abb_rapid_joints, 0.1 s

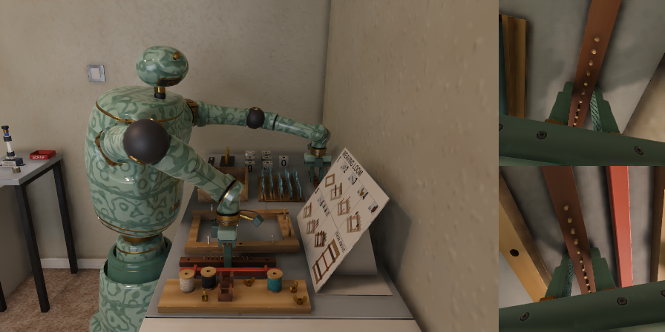R joints -48 132 34 123 104 -61 70, 428 -267 17, -1 0 -100, 22 -98 -1, 25. L joints 94 42 -91 50 118 -95 -41, 638 422 17, -1 1 -100, 98 21 -1, 25. Torso joints 208. Base. Camera 678 -1132 602, -20 92 -32, 98 22 1
T_ROB_R: MoveAbsJ [-48.0,131.5,34.2,123.4,104.0,-60.6,70.1], vmax, fine, tool0;
T_ROB_R: g_MoveTo 25.0;
T_ROB_L: MoveAbsJ [94.4,42.4,-91.3,50.2,117.8,-95.4,-41.2], vmax, fine, tool0;
T_ROB_L: g_MoveTo 25.0;
Set_torso [207.5];
Set_base [0.0,0.0,0.0];

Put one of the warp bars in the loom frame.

T_ROB_R: MoveAbsJ [-44.8,131.1,34.0,124.6,107.0,-62.2,69.6], vmax, fine, tool0;
T_ROB_R: g_MoveTo 0.3;
T_ROB_L: MoveAbsJ [94.4,42.5,-91.3,50.4,117.8,-95.4,-41.1], vmax, fine, tool0;
T_ROB_L: g_MoveTo 0.0;
Set_base [0.0,-0.1,0.0];
